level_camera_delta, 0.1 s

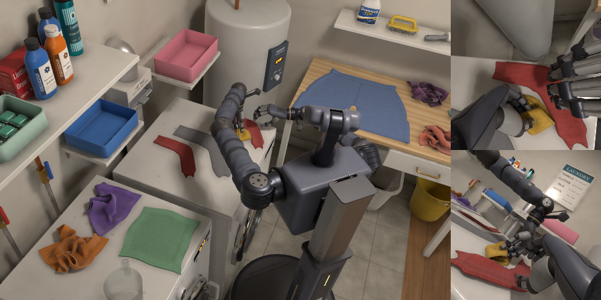R 241 1315 1507, -72 70 4, -69 -72 4, 41, tips 15 19 124, 21 76 125, 4 75 125, -13 76 122, -28 77 109. L 150 1341 1472, 23 81 -55, 31 -59 -74, 13, tips 15 -32 125, 21 -61 125, 4 -61 125, -13 -61 122, -28 -63 109. Base. Camera 2224, 4 71 70, 100 -6 0

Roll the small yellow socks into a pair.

R500500500500500500499t500500500i500500500m500500500r500500500l500500500 L499501503511500504499t500500500i500499500m500500500r500500500l500499500 B500500500
